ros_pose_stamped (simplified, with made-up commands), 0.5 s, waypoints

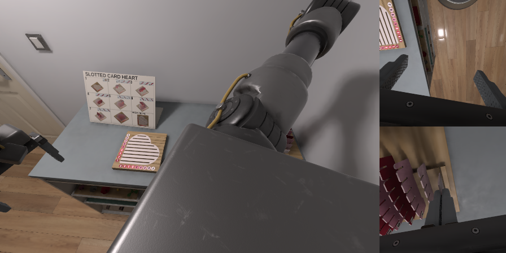R 18 -602 90, 0 1 -100, -33 94 1, 1. L 454 -57 393, 0 0 -100, 0 100 0, 110. Base. Head -66 49. Camera 83 -73 730, 27 -60 -76, -91 -41 0
right_pose: {position: {x: 0.0182, y: -0.6019, z: 0.0898}, orientation: {x: 0.169, y: -0.986, z: -0.003, w: 0.000}}
right_gripper: {position: 0.0010}
left_pose: {position: {x: 0.4542, y: -0.0572, z: 0.3932}, orientation: {x: 0.000, y: -1.000, z: -0.001, w: 0.001}}
left_gripper: {position: 0.1100}
base: {forward: 0.0000, left: 0.0000, turn_left: 0.000}
head: {pan: -1.144, tilt: 0.855}

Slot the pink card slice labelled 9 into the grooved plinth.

right_pose: {position: {x: 0.1073, y: -0.5772, z: 0.1526}, orientation: {x: 0.169, y: -0.986, z: -0.002, w: 0.000}}
right_gripper: {position: 0.0002}
left_pose: {position: {x: 0.4538, y: -0.0560, z: 0.3937}, orientation: {x: 0.000, y: -1.000, z: 0.000, w: 0.000}}
base: {forward: 0.0001, left: 0.0000, turn_left: 0.000}
